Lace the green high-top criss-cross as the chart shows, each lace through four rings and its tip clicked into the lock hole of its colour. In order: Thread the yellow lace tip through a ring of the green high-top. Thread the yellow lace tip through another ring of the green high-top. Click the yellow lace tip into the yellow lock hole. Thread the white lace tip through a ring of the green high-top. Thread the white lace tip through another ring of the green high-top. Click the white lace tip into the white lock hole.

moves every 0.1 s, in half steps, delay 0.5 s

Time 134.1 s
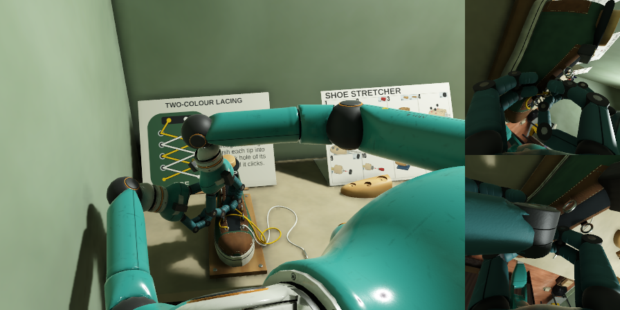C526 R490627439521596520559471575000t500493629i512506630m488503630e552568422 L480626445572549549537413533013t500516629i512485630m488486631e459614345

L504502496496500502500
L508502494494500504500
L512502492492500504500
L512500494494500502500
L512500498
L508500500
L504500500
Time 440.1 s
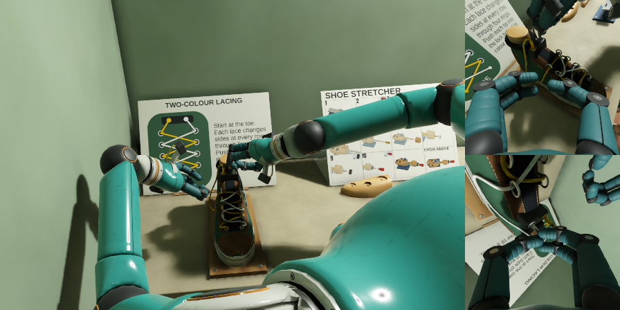C526 R492609464426549547433436461000t500493630i512502630m488499630e609564438 L474612447559557557559518421013t500516630i512486630m488486630e456610347

R500512500
R500514500t500503498i500498499m500498499
R502516500i500497499
R502516500t500503499
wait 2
R502512500t500500499i500499500m500501500 Lt500509500i500491500m500491500
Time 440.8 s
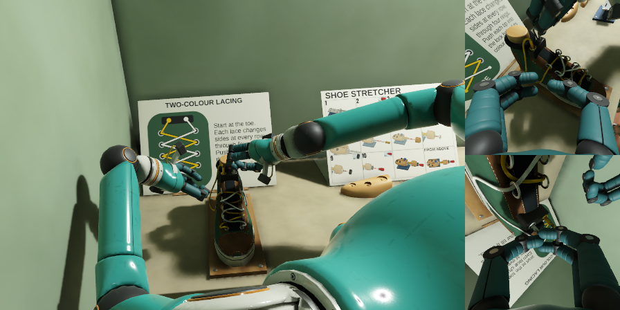C526 R492610464426548547434436461000t500493629i512503630m488500630e609565438 L474612447559557557559518421013t500516630i512486630m488486630e456610347

R502508500t500490502i500510501m500512501 Lt500516500i500484500m500484500
R500504500t500480502i500522501m500521501 Lm500485500
R500498500t500477502i500520501m500524501 Lt500509500
R500494500t500481501i500518500m500517500 Li500496500
Rt500490500i500511500m500514500
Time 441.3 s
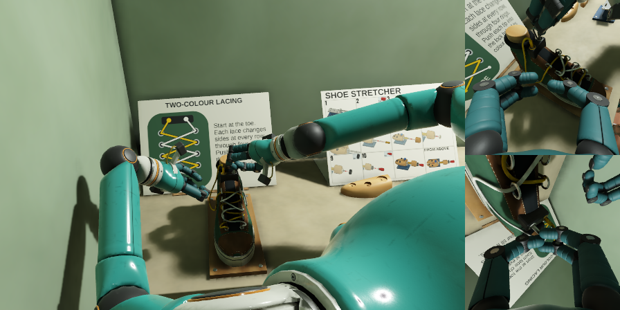C526 R492610464426548547434436461000t500494629i512504630m488500630e609565438 L474612447559557557559518421013t500516630i512485630m488486630e456610347

R502498498
R506496496
R510492494e510486498
R516486490t500501499
R522472486 L500496496
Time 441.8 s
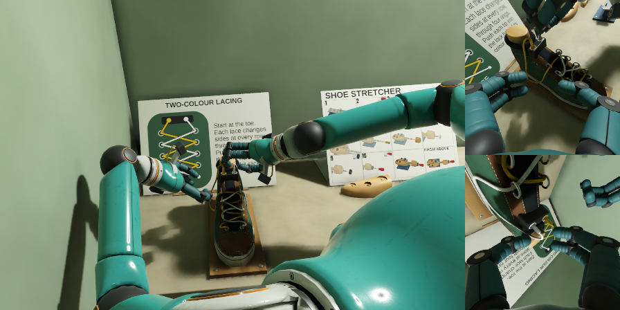C526 R492609464426549547433436461038t500470631i512526631m488524631e609564438 L474612447559557557559518421045t500532630i512470630m488470630e456610347

R528464482 L500490492
R538454477 L500476488
R547452469 L500468482
R555454461 L500464478
R559458457 L500464478
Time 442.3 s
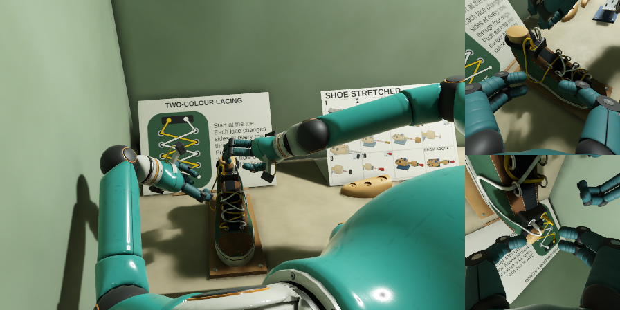C526 R495606462426549547433436461045t500468630i512531631m488530631e612560437 L474612447559557557559518421045t500532630i512470630m488470630e456610346

R559464457 L500464480
R557468461e554462473 L500466480
R542476471e540472479 L500474486
R524484480e524486486 L500484492
R510494490 L500496496
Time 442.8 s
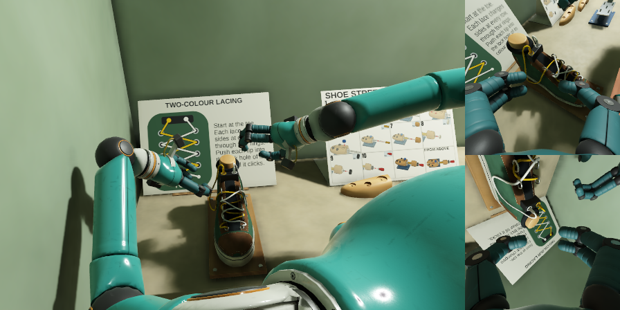C526 R507594454426548547433436461045t500469630i512531631m488531631e626551433 L474604442559557557559518421045t500532630i512470630m488470630e453609345

R502494498
L500504500
hold
hold
hold
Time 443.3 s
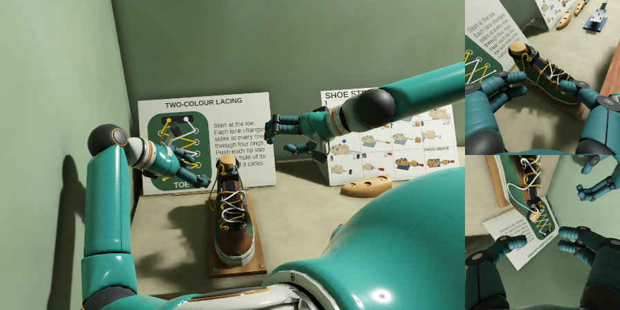C526 R519587446426549547433436461045t500469630i512531631m488531631e636545428 L474597438559557557559518421045t500532630i512470630m488470630e451608345

hold
hold
hold
hold
hold
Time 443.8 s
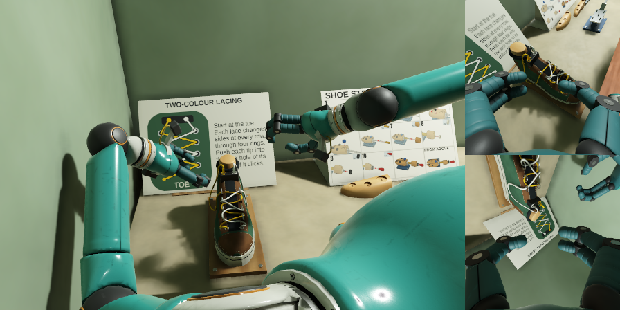C526 R519586446426549547433436461045t500469630i512531631m488531631e636546429 L474597438559557557559518421045t500532630i512470630m488470630e451608345

hold
hold
hold
hold
hold
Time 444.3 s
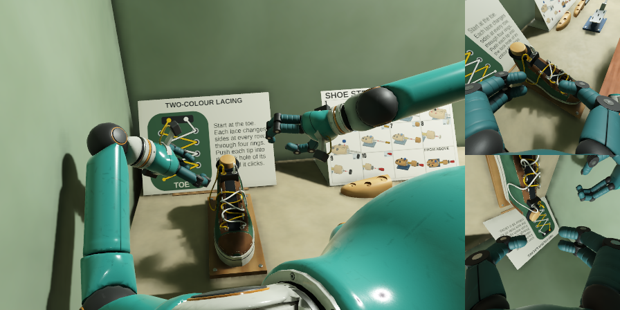C526 R519586446426549547433436461045t500469630i512531631m488531631e636546429 L474597438559557557559518421045t500532630i512470630m488470630e451608345

done
